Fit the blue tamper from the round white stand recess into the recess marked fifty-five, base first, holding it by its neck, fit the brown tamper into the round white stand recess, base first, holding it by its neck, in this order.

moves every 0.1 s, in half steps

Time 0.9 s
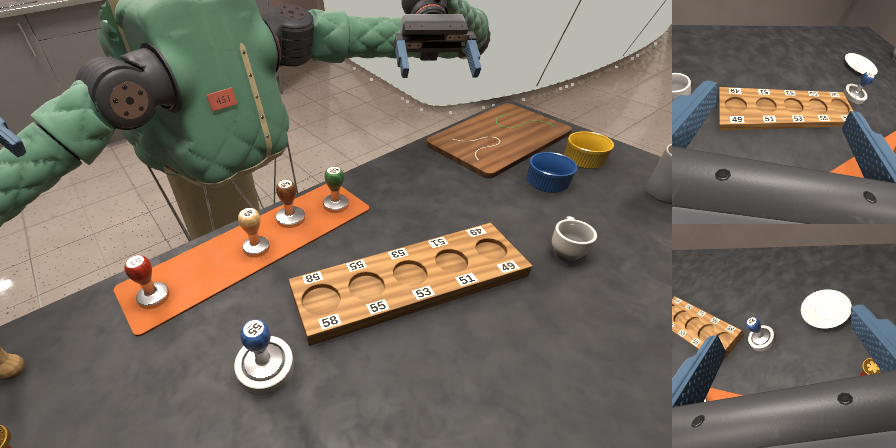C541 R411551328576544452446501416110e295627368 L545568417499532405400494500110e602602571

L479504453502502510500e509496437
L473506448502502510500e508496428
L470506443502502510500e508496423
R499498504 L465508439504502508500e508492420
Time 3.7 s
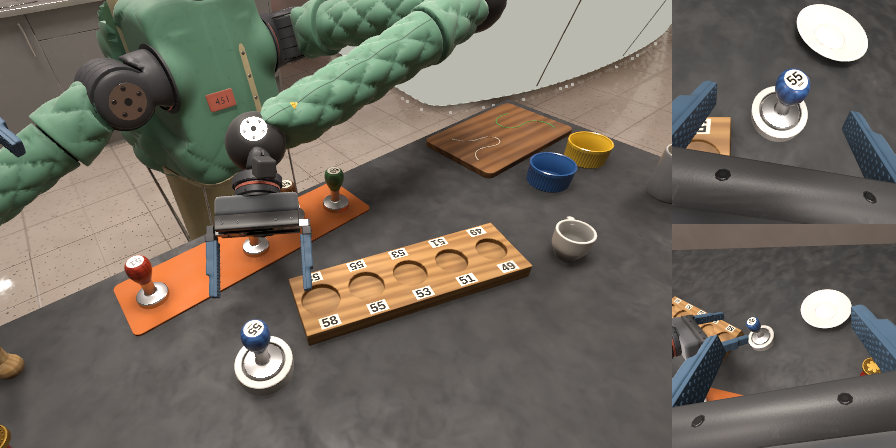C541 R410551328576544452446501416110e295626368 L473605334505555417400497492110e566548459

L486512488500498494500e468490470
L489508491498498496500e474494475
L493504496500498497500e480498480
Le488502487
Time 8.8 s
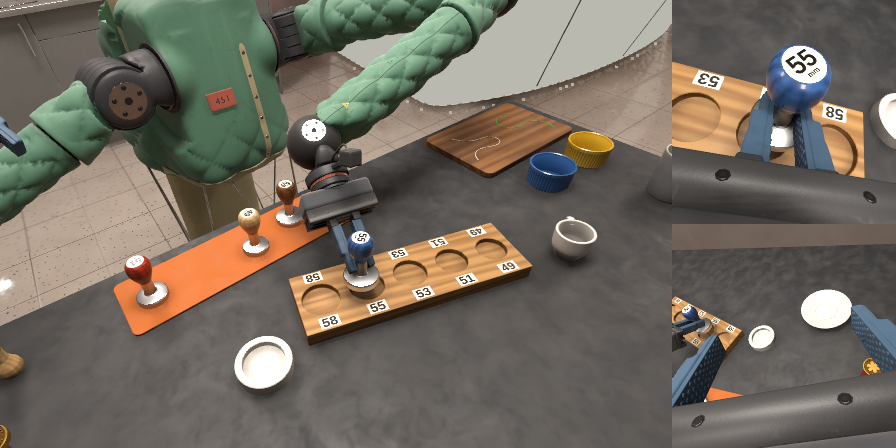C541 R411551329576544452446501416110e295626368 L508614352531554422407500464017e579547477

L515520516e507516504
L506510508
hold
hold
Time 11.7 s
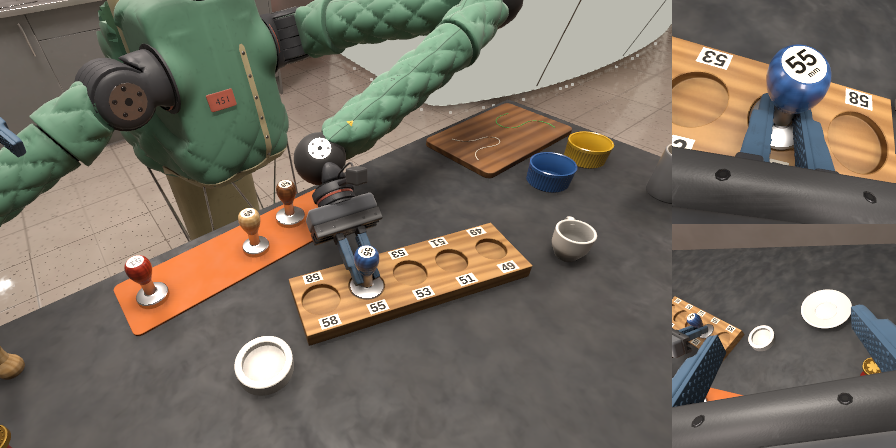C541 R411551328576544452446501416110e295626368 L510622353531554422407500463025e581552477

hold
hold
L499496504500500500516
L496484515
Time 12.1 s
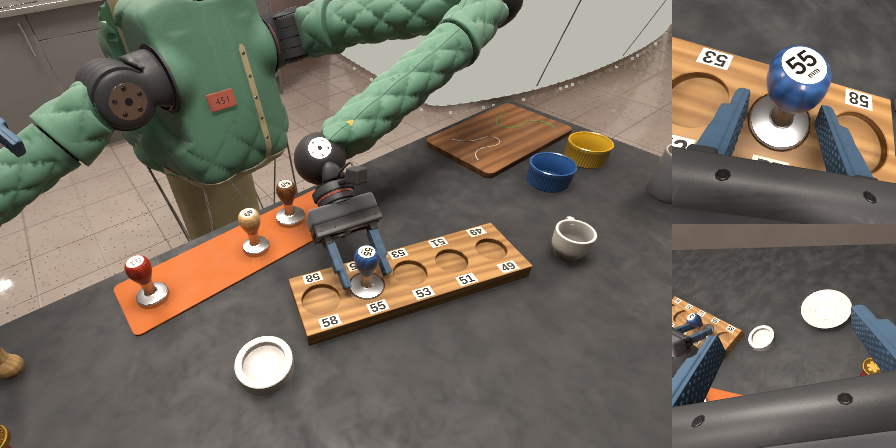C541 R411551328576544452446501416110e295626368 L510622353531554422407500463065e581552477

L488470527
L479452543500498500500
L471444556500494500500
L457446569500488500500
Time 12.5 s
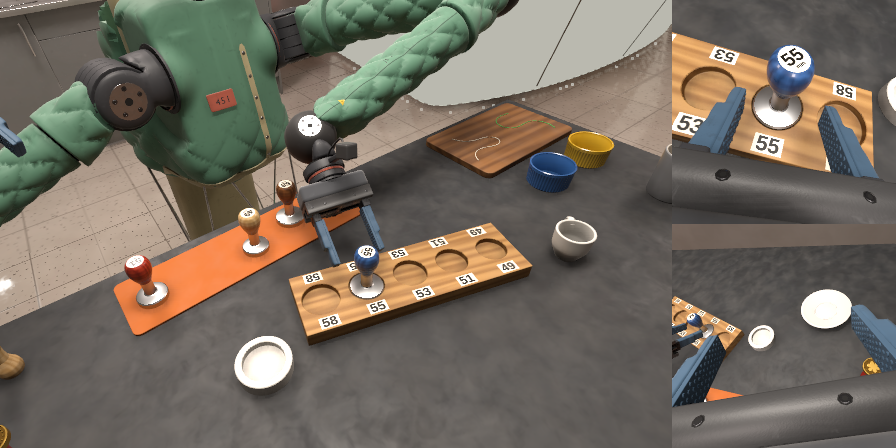C541 R411551328576544452446501416110e295626368 L506614361532554423408500461064e581546480

L447456578500484500500
L442462584500480500500
L443466586502478501500e463464469
L439470587502478501500
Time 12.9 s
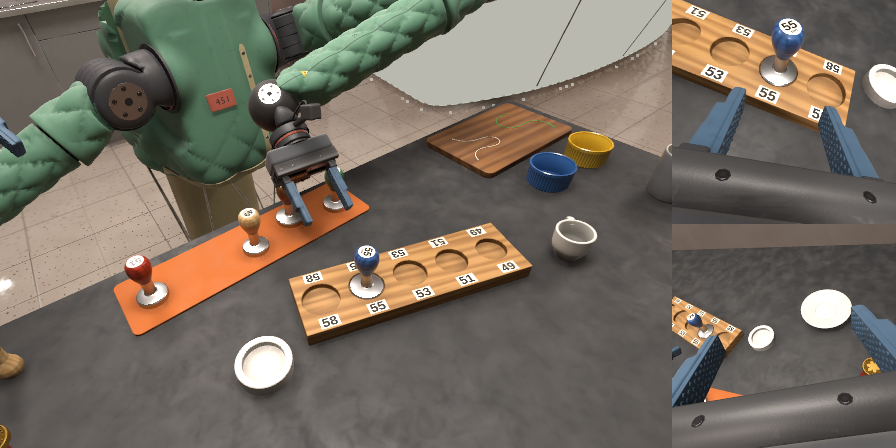C541 R411551328576544452446501416110e295626368 L496607375541555427413500451064e575538477

L439474587502478501500
L438478589502478501500
L439484587503478500500e443466449
L441496581501482498500e428440455
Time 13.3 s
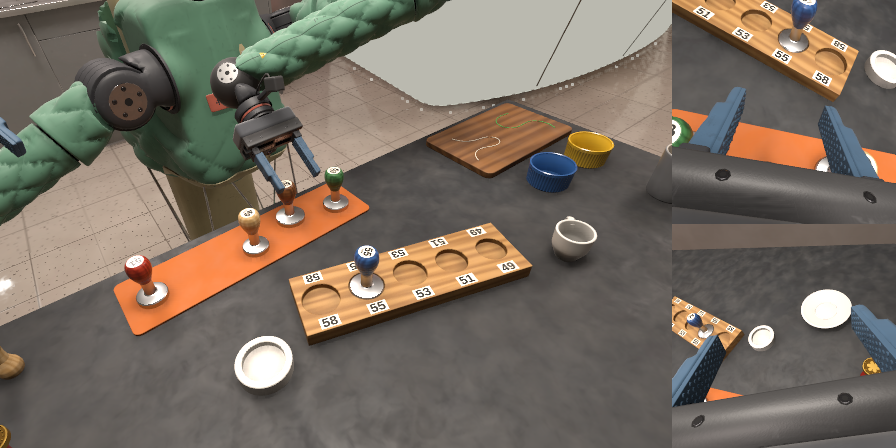C541 R411551328576544452446501416110e294626368 L482602395552556435422499437064e566531469

L450508568500488500500e421422467
L466518547500492500500e433430477
L484522525e460468482
L497516510
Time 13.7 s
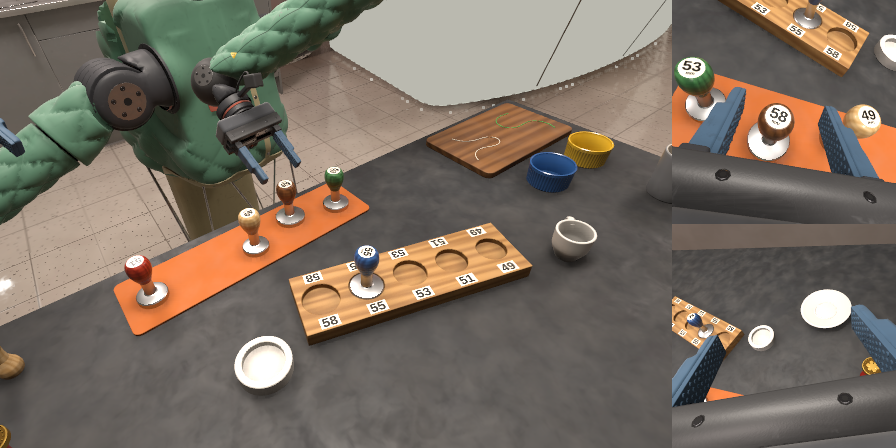C541 R410551329576544452446501416110e295626368 L474605405556555438426500433064e553518465

hold
hold
hold
L497496503
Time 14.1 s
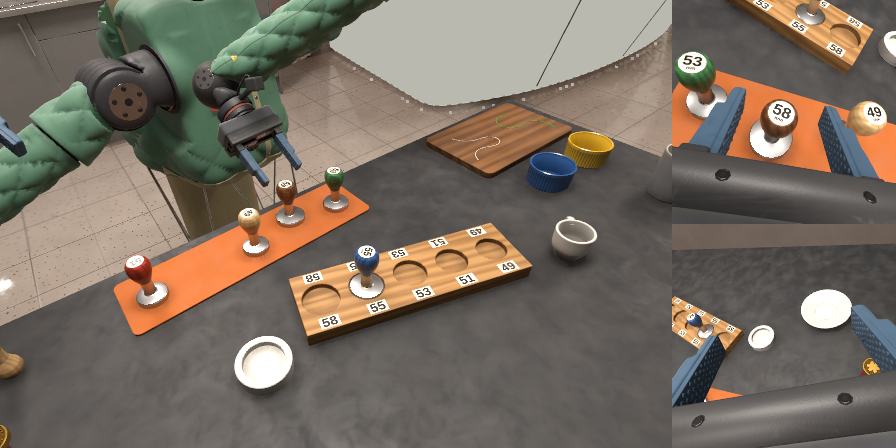C541 R411551328576544452446501416110e294626368 L474606405556556438426500433064e553518464

hold
hold
L499498502
hold
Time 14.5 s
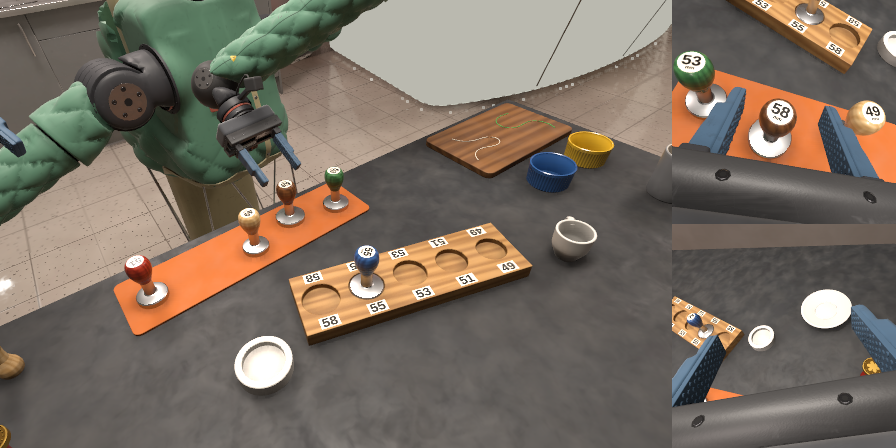C541 R411551328576544452446501416110e294626368 L474606405556556438426500433064e553518464

hold
L500500503500500500494
L502512501
L502530501
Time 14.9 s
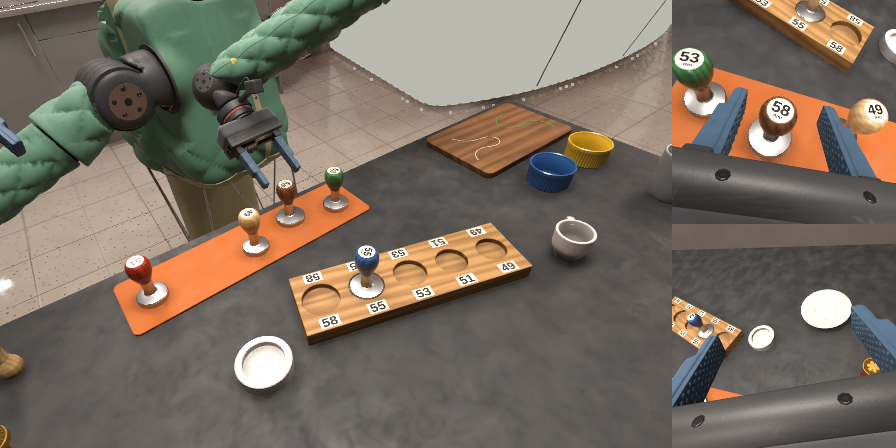C541 R411551328576544452446501416110e294626368 L474608405556556439426500433058e553519463

L503550500
L506564500
L504564498
L503552500500500500494
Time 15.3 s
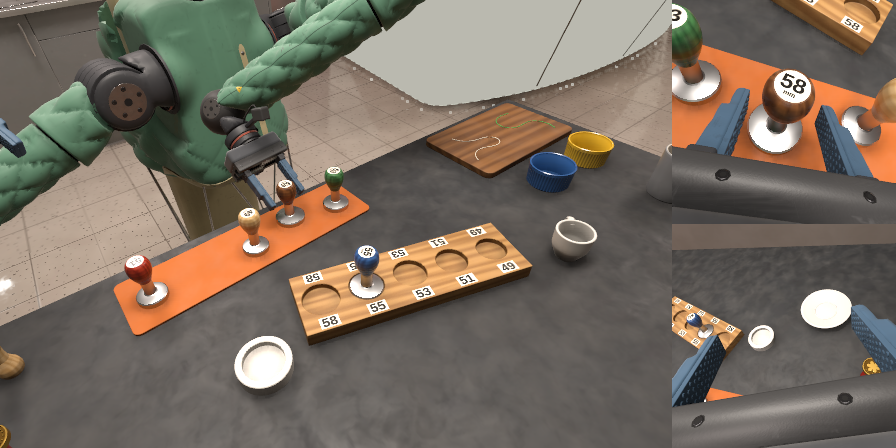C541 R411552328576544452446501416110e294626368 L475621404556556439426500433052e552526457

L502538501
L502524501
L502510501
L500502503
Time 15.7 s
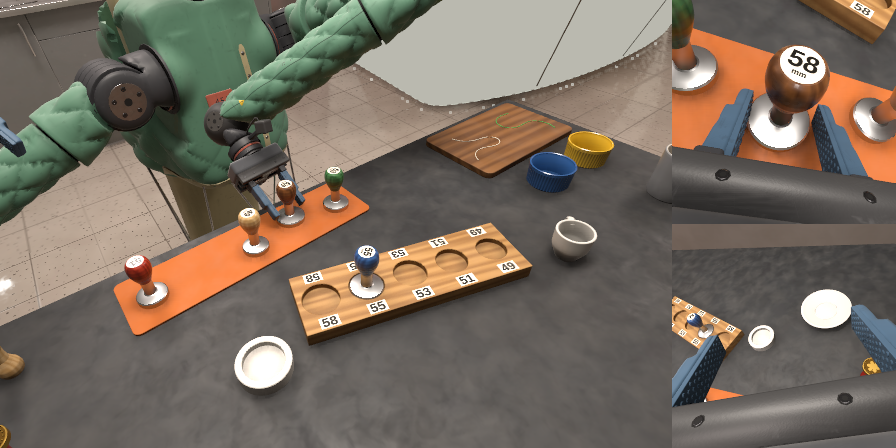C541 R411551328576544452446501416110e294626368 L475626403556556439426500433052e551530454

hold
L500496503500500500460
L500498503500500500460
L500498503500500500460
L500498503500500500460
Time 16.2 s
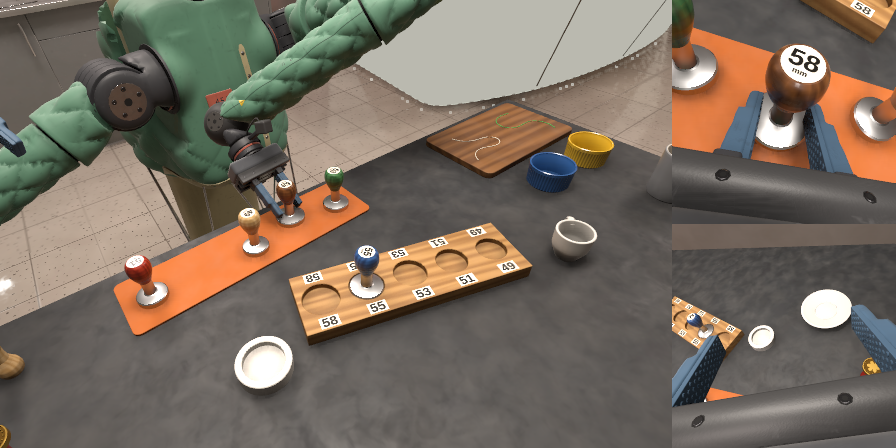C541 R411551328576544452446501416110e294626368 L475626403556556439426500433025e551531454

L500496503500500500474
hold
hold
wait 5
L500478503
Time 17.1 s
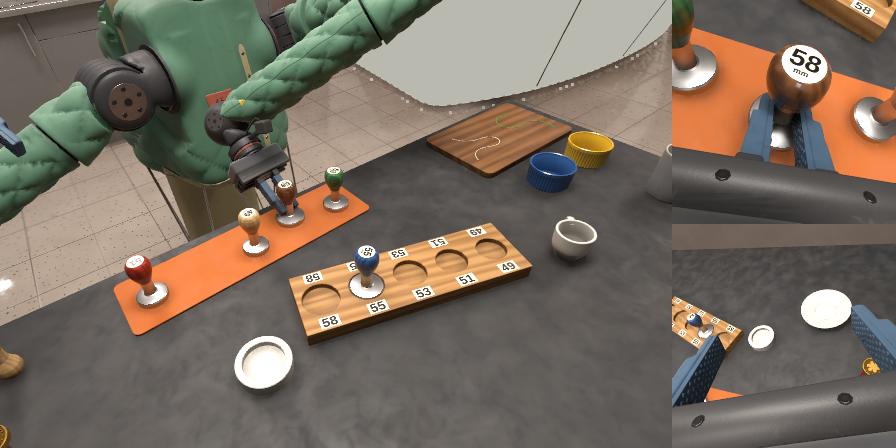C541 R411551328576544452446501416110e294626368 L475626403556556439426500433017e551530454

L503456500500502500500
L507434482499506502500
L512422461497508500500
L516426432498512499500
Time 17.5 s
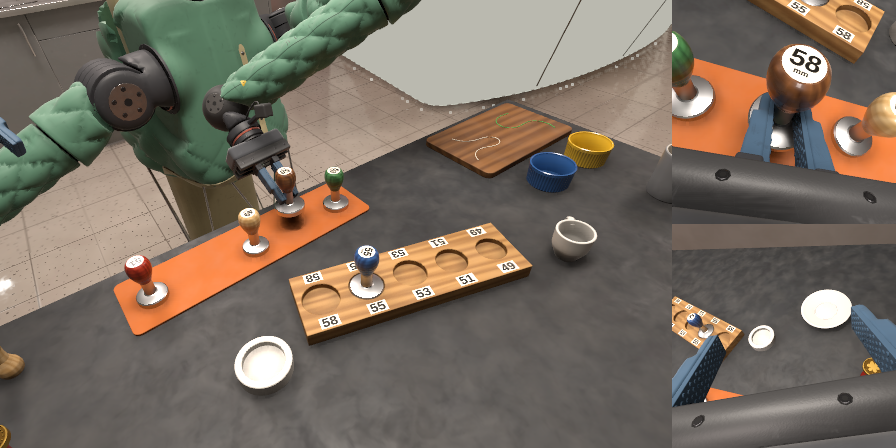C541 R411551329576544452446501416110e294626368 L477615399553556437424500435017e555524462

L517442412498516499500
L514460399500518500500
L512470393500518500500
L508480389498520499500e502514488
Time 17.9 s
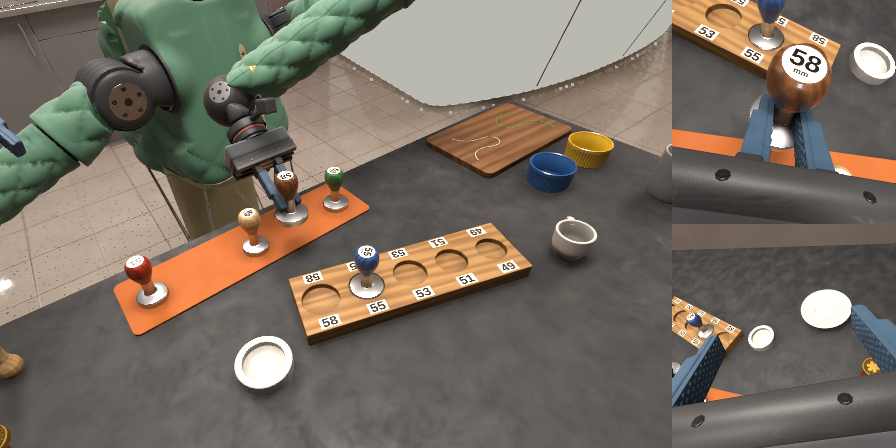C541 R411551328576544452446501416110e294626368 L480606379546557432417500444017e558522466

R499496504 L501488388497522500500e496518481
L494494390497522500500e493530471
L489498389497522500500e487536463
L487504389498520499500
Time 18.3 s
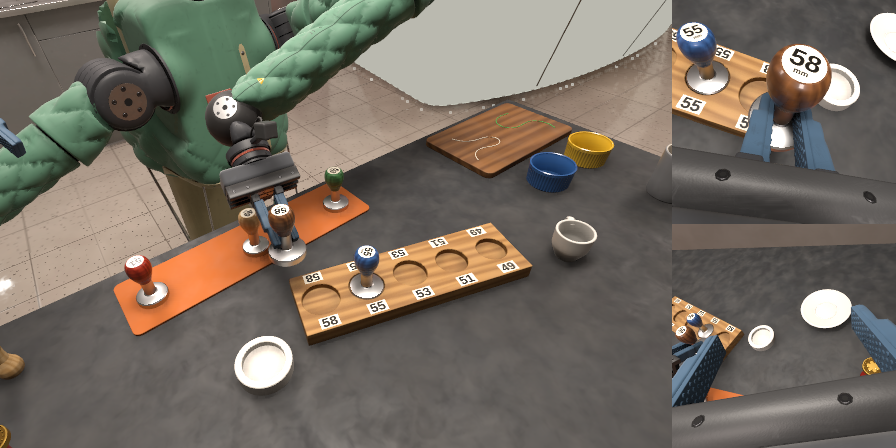C541 R410552328576544452446501416110e294626368 L479605355535556425410500457017e557526462

L481510389500520500500
L474520394500518500500
L472528403497516500500
L472536419497512500500
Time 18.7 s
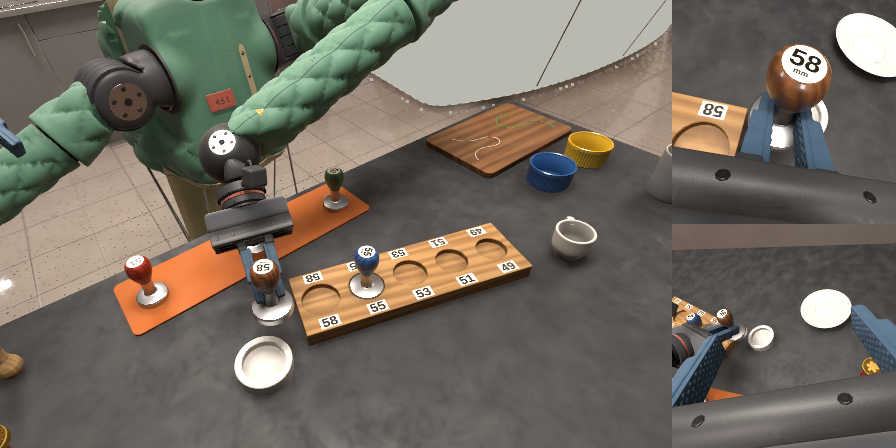C541 R410552328575544452446501416110e295626368 L475609332526556422405500469017e551534452

L478540439499510502500
L483538467
L492530488498502499500
L494516500
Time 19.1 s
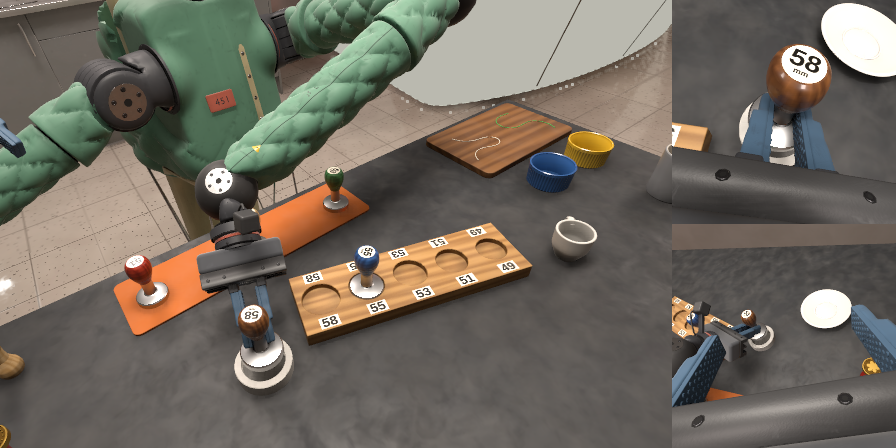C541 R411551328576544452446501416110e295626368 L472617323522556420404500473017e548541446

hold
hold
L500496503
hold
L500500503
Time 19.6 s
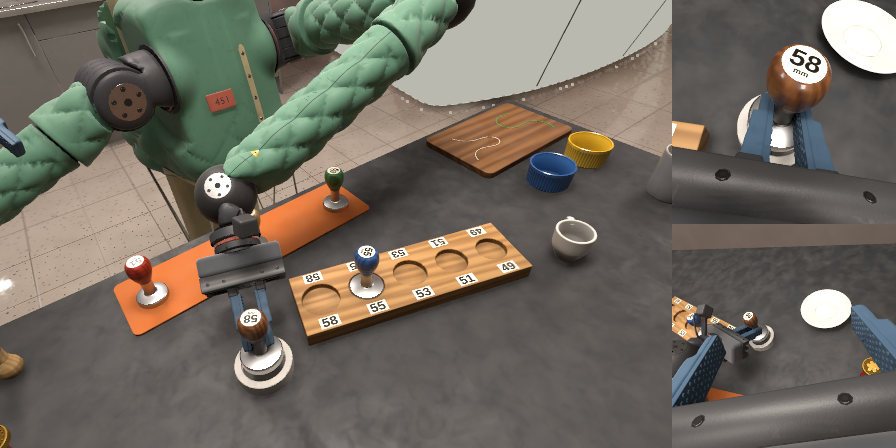C541 R410551328576544452446501416110e294626368 L472618323522556420404500473017e548541446

L499504502
L499506502
L499506504
L499506504
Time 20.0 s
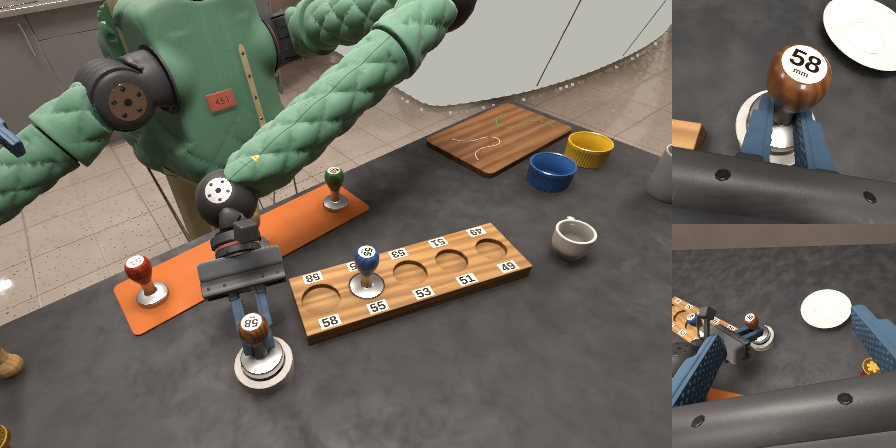C541 R410551328576544452446501416110e294626368 L472620323522556420404500473017e548543445

L500506503
L500506503
L500506503
L499506504
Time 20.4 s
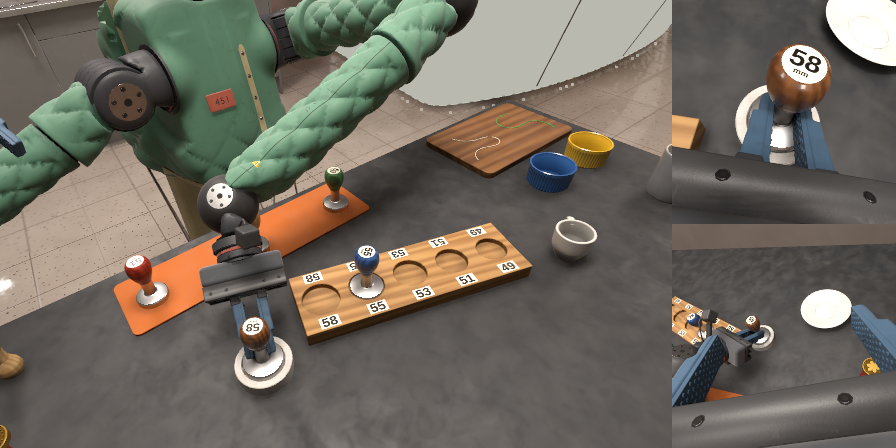C541 R411551328576544452446501416110e294626368 L472623323522556420404500473017e548544444

L500506503
hold
hold
L500498503500500500531
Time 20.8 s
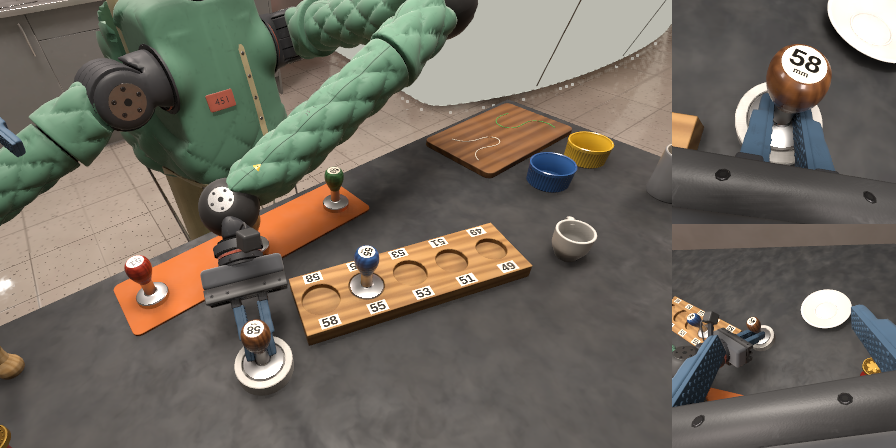C541 R410551328576544452446501416110e295626368 L472624323522556420404500473017e548545444

hold
hold
hold
hold
hold
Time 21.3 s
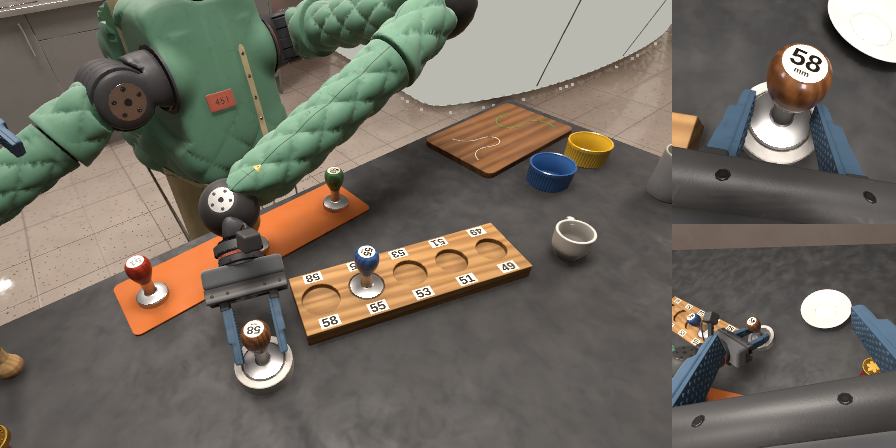C541 R410551328576544452446501416110e295626368 L472624323522556420404500473048e548545444

L499494504500500500516
L498486512e494494498
L495472522e495482503
L493454533
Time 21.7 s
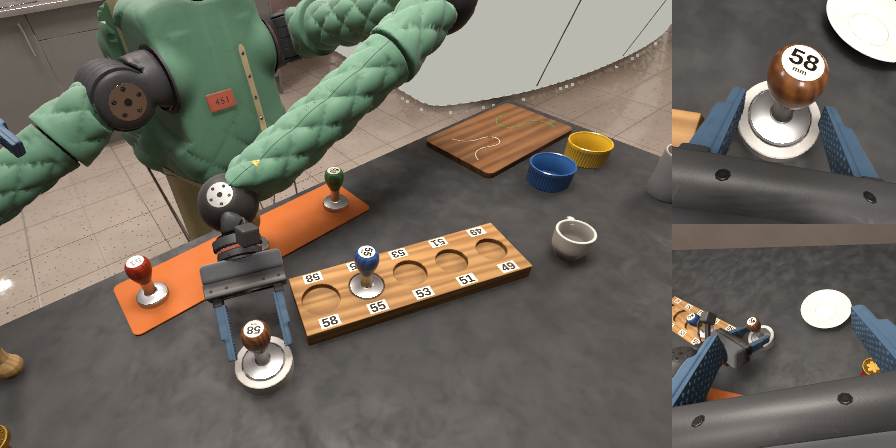C541 R411552328576544452446501416110e295626368 L471622324522556420404500473064e548543445

L489440541
L489428543
L488420542
L490420536
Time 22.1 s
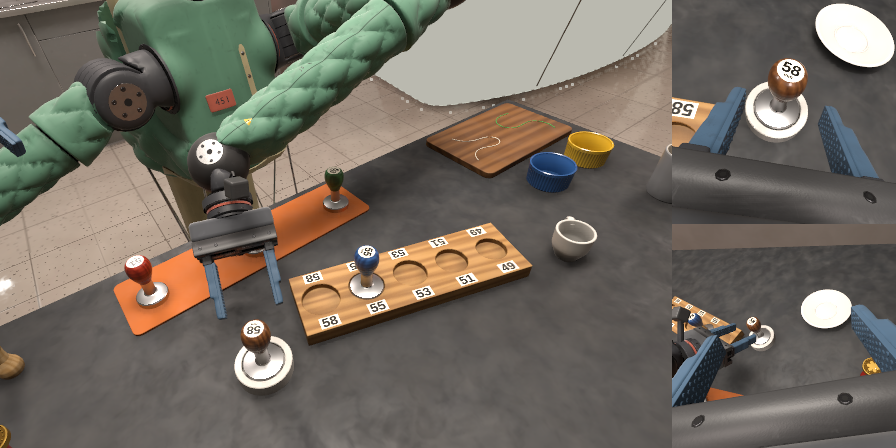C541 R410551328576544452446501416110e295626368 L469608333522556420404500473064e549533451

L494432529
L496448520
L497466513
L499480507
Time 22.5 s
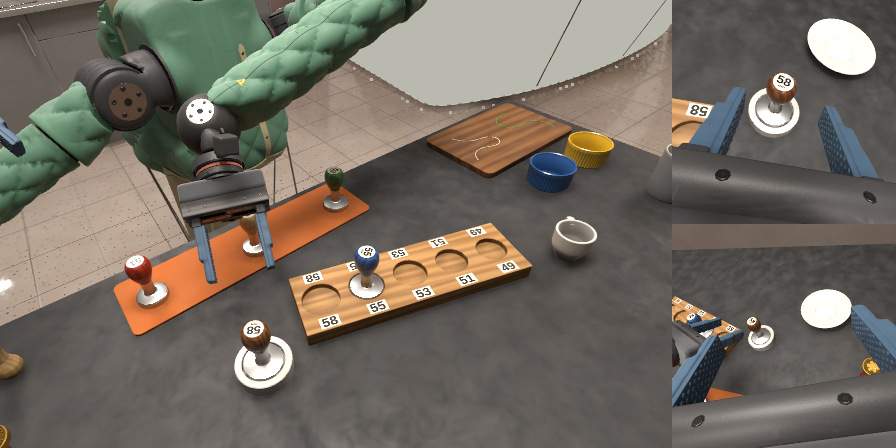C541 R410551328576544452446501416110e294626368 L468597337522556420404500473064e550526455

L499490504
hold
hold
hold
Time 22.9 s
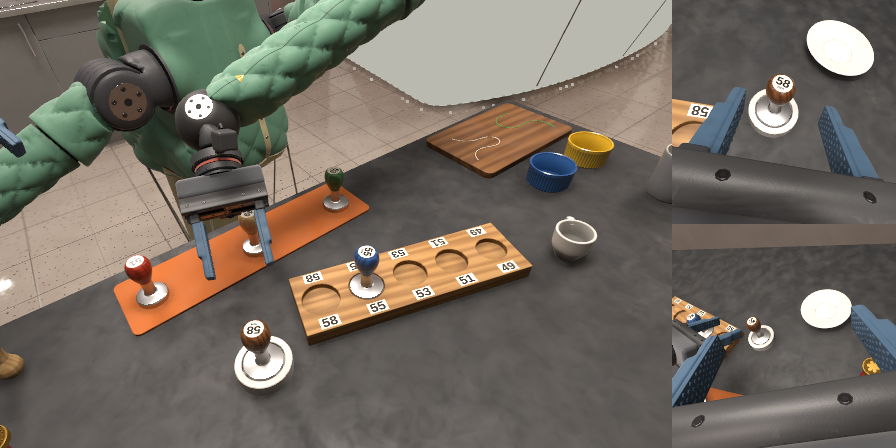C541 R411551328576544452446501416110e294626368 L468596337522556420404500473064e550526456

hold
hold
hold
hold
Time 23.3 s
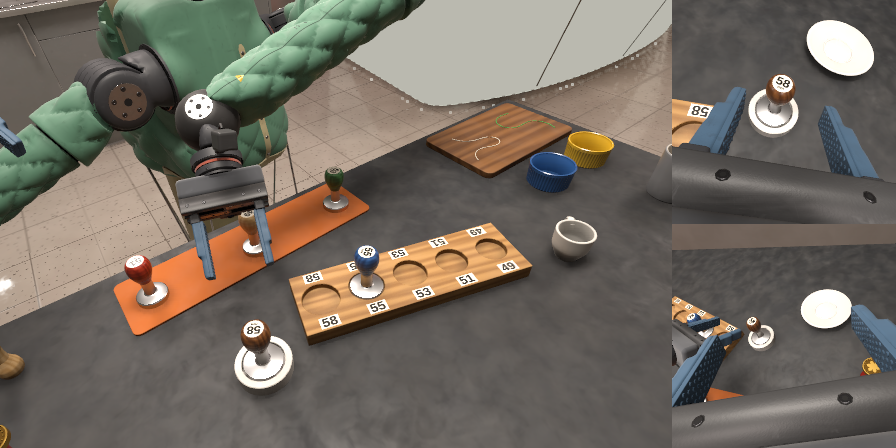C541 R411551328576544452446501416110e295626368 L468596337522556420404500473064e550526456

done
